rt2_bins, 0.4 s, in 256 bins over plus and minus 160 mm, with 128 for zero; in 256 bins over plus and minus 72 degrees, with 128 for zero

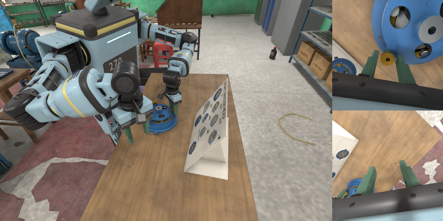R 462 -378 315, 0 0 -100, -37 -93 0, 50. L 363 41 88, 1 1 -100, -83 55 0, 38. Base. Camera 773 -692 745, -42 67 -62, 87 49 -6

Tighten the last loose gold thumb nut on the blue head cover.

0 128 128 128 128 128 128 139 128 128 128 127 128 215 167 128 128 128
